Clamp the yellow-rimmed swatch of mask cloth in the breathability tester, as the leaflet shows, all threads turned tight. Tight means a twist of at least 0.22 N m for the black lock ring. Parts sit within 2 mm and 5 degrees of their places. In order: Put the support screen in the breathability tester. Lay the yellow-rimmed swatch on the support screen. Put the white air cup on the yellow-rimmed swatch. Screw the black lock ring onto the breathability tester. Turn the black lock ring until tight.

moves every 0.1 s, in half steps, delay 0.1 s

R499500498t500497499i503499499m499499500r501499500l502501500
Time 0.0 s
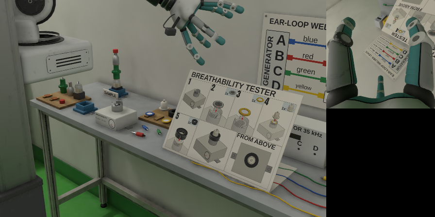C522 R538553511583556493509499600158t500410647i585472647m553573647r447573647l415472647e424440496

Rt500483490i510497494m497496501r503496501l504501501
Rt500481489i512496494m492489504r508489504l513504504
Rt500482488i512496494m492489504r508489504l513504504
Rt500485488i511496493m492489504r508489504l513504504
Ri507498495m492489503r508489503l513504503
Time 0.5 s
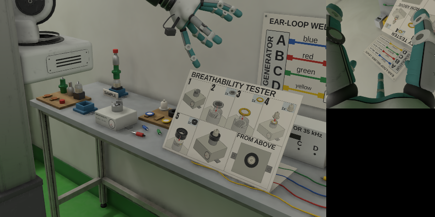C522 R538553511583556493509499600158t500389634i599468640m545563650r455563650l427476650e424440496

Ri505499496m492489502r508489502l513504502
Ri506498495m492489501r508489501l513505501
Ri506498495m492489501r508489501l513505501
Ri506498494m492489500r508489500l513504500
Rm492489500r508489500l513504500
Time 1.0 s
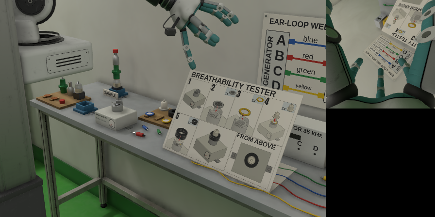C522 R538553511583556493509499600140t500381627i608465633m534546653r466546653l446483653e424440496

Rm492489499r508489499l513504499
Rm493490499r508489499l512504499
Rm495493498r508489498l509503498
Rm496495498r508489497l506502498
Rm497496498r508489497l504501498
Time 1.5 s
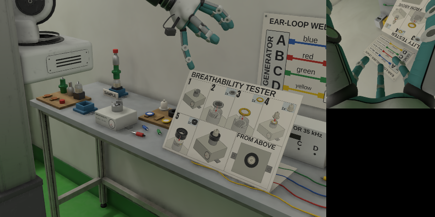C522 R538553511583556493509499600114t500381627i610464630m523532651r478530651l463488651e424440496

R501498497m497496498r508489496l504501498
Rm498496498r507490495l504501498
Rm498497498r507490495l504501498
Rm498497498r507490494l503501498
Rm498498498r507490494l503501498
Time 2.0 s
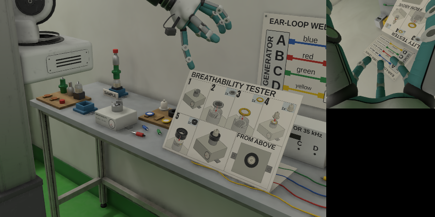C522 R538553511583556493509499600097t500381627i610464630m519527648r490514645l469490648e423440496

R499498503r507491493
R497494517507498501500r507491493
R497492535515498504500r506491492
R494490552521496506500r506492492
R490488567526496507500r506492492
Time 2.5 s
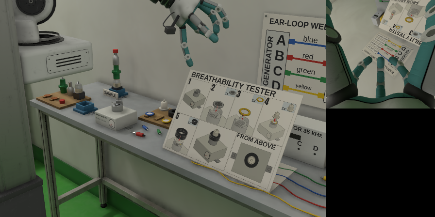C522 R537552517582557498508492599084t500381627i610464630m518525647r500500634l471490647e422440496

R489488583529496510500r505493491
R488490595532496511500r505493491
R486496600535498512500r505493491
R487504602533498513500r505494490
R486516600531500514500r504494490
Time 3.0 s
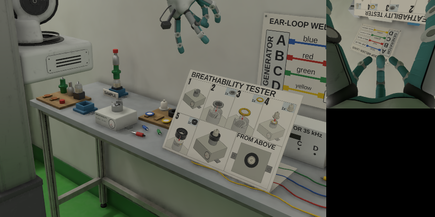C522 R534550542576563517508465593092t500381627i610464630m518525647r508489621l471490647e421440497

R484524599529502515500r504494490
R483532597528502516500r503495490
R482538595526502516500r502497492
R482546591522504518500r501499494
R482552587521504521500r501500495
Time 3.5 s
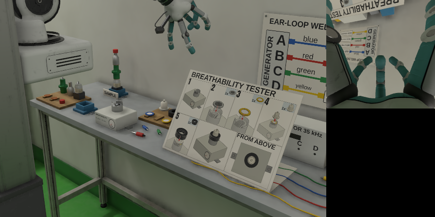C522 R529559569567567532517444581098t500381627i610464630m518525647r513482607l471490647e432442506

R485558583519502526500r500500495
R485564579515502531500r500500495
R486570571509504533500r500500495
R488576566506504535500r500500496
R491578560502504537500r500500496
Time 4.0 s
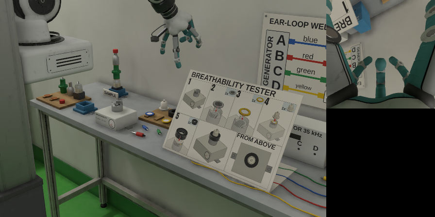C522 R525575590552576538534440573098t500381627i610464630m518525647r513482600l471490647e445449521

R494580552499506534500r500500496
R496584546492508533500r500500496
R496590542487510533500r499500497
R500602536483512535500
R502604528482512531500
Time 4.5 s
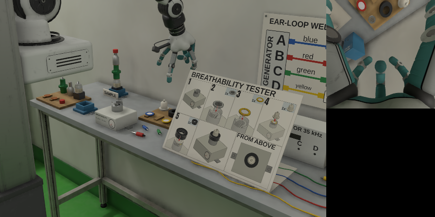C522 R523603605525592530558461571098t500381627i610464630m518525647r512483594l471490647e459464537

R503600521479514526500
R502600513477514522500
R503594507478514519500
R504586503479512517500
R500572500484510512500
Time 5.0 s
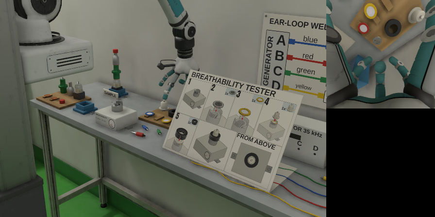C522 R523630609505600508573491568098t500381627i610464630m518525647r512482594l471490647e471490552

R498554496488510508500
R498528496493506503500
hold
hold
hold
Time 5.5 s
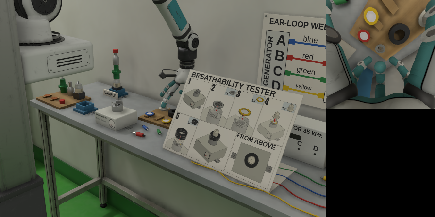C522 R523640609500600500577500564098t500381627i610464630m518525647r512482594l471490647e474505557

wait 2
R503510496
R506522495
R508534494
R506538495
R504538498
